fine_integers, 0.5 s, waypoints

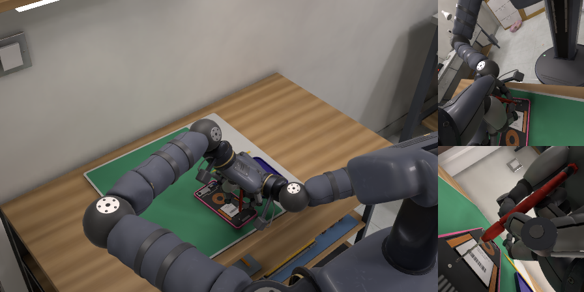R 608 68 836, 73 24 -64, 46 51 73, 0, tips 35 65 102, 20 42 63, 5 40 64, -10 38 59, -22 37 55. L 468 72 856, 4 4 -100, 54 84 6, 0, tips 17 -34 106, 19 -54 108, 6 -45 63, -10 -43 56, -22 -42 51. Base. Camera -283 470 1796, 69 -31 -66, -39 -92 2
60838,6809,83596,10444,21539,7866,0,3463,6505,10217,2009,4227,6327,540,4032,6428,-968,3796,5879,-2197,3734,5453,46846,7163,85627,8770,29876,781,14,1733,-3416,10643,1878,-5399,10813,644,-4461,6331,-985,-4303,5630,-2164,-4155,5081,0,0,0

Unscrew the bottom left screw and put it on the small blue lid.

60829,6813,83603,10442,21537,7864,0,3454,6522,10219,2024,4182,6397,537,3997,6424,-971,3801,5872,-2169,3741,5470,46814,7225,85258,8483,29958,808,0,1728,-3708,10369,1992,-4874,10588,657,-4501,6283,-995,-4304,5663,-2173,-4163,5169,0,0,0
